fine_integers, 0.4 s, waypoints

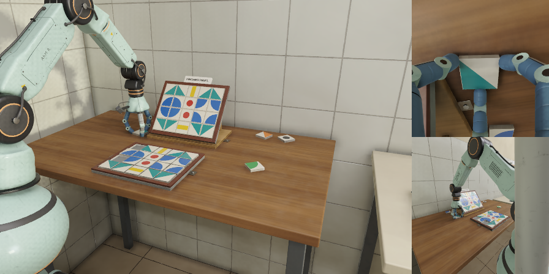R 516 -2 15, 1 0 -100, 68 74 1, 52, tips 0 -37 147, 29 16 146, -27 15 146. Base. Camera -488 -759 471, 85 38 -37, 41 -91 -1
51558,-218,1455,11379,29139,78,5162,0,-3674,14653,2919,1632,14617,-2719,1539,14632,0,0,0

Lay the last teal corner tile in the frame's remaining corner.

50641,-276,3479,12423,28626,240,3624,0,-2893,14520,2319,1372,14474,-2196,1252,14510,0,-16,0
